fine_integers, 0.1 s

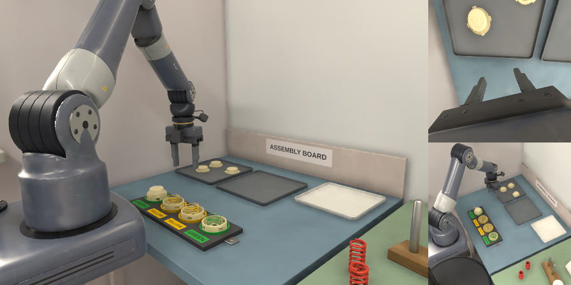R 484 234 63, 0 0 -100, 34 -94 0, 63. Base. Camera -101 -600 365, 63 74 -23, 76 -65 -4
48446,23370,6343,-30921,-5421,67,6297,0,0,0

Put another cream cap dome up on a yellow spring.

53304,25678,6052,-30954,-5126,-27,6297,-6,-6,0
